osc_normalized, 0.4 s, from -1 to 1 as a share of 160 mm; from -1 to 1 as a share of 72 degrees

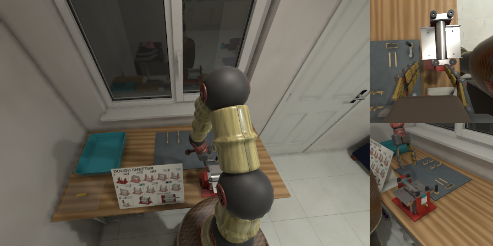R 374 -171 235, -11 -26 -96, -92 38 0, 76. Base. Camera 42 154 1094, 60 -31 -74, -46 -89 0

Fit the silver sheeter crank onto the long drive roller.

[0.429, -0.423, -0.216, -0.253, 0.107, -0.018, -0.15, 0.000, 0.000, 0.000]
